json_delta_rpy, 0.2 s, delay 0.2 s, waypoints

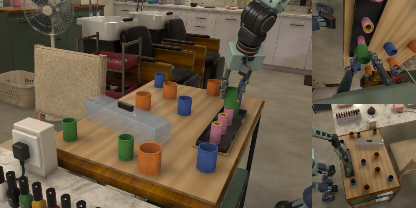R 402 -49 128, 22 -40 -89, 87 49 0, 39. Base. Camera 231 885 443, 40 -84 -37, -90 -44 4

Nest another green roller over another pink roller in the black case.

{"arm": {"position": {"x": -0.1, "y": 0.3, "z": -11.1}, "rotation": {"roll": -0.3, "pitch": 0.0, "yaw": 0.7}, "grip": 0.22}, "base": {"forward": -0.3, "left": -0.1, "turn_left": 0.0}}
